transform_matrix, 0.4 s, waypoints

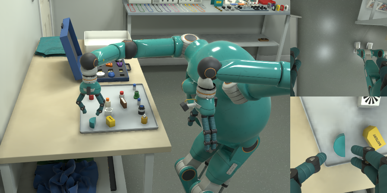R 615 -35 82, 0 0 -100, -95 33 0, 41, tips 0 -30 146, 12 29 146, -12 29 147. L 325 424 212, 1 0 -100, 0 -100 0, 126, tips 0 75 145, 12 -74 147, -12 -74 147. Base. Camera 799 1236 827, -29 -84 -46, -95 30 4
right matrix: -0.326 -0.946 -0.005 0.615 -0.946 0.326 -0.003 -0.035 0.004 0.004 -1.000 0.082; gripper: 0.041; thumb: 0.000 -0.030 0.146; index: 0.012 0.029 0.146; middle: -0.012 0.029 0.147
left matrix: 1.000 0.002 0.007 0.325 0.002 -1.000 0.001 0.424 0.007 -0.001 -1.000 0.212; gripper: 0.126; thumb: 0.000 0.075 0.145; index: 0.012 -0.074 0.147; middle: -0.012 -0.074 0.147
base: 0.000 0.000 0.000

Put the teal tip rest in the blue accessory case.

right matrix: -0.326 -0.946 -0.005 0.614 -0.946 0.326 -0.003 -0.038 0.004 0.004 -1.000 0.035; gripper: 0.042; middle: -0.012 0.028 0.147
left matrix: 1.000 0.002 0.008 0.325 0.002 -1.000 0.001 0.425 0.008 -0.001 -1.000 0.211
base: 0.000 0.001 0.000
